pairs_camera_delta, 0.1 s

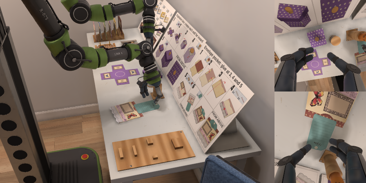R 64 28 1318, -4 79 62, -69 -46 55, 47, tips 0 -32 146, 12 32 147, -12 32 147. L 62 -216 1462, 4 82 57, -10 57 -81, 36, tips 0 27 145, 12 -26 146, -12 -26 147. Base. Camera 1609, -3 -82 -57

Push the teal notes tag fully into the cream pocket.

R: position x=+7 y=-4 z=+4 rotation rx=+1.0 ry=-14.8 rz=-7.7 grip=-4 thumb thumb_x=+0 thumb_y=+3 thumb_z=+0 index index_x=+0 index_y=-3 index_z=+0 middle middle_x=+0 middle_y=-3 middle_z=+0 | L: position x=+0 y=+0 z=+0 grip=+1 thumb thumb_x=+0 thumb_y=+1 thumb_z=+0 index index_x=+0 index_y=+0 index_z=+0 middle middle_x=+0 middle_y=+0 middle_z=+0 | base forward=+0 left=+0 turn_left=+0.0
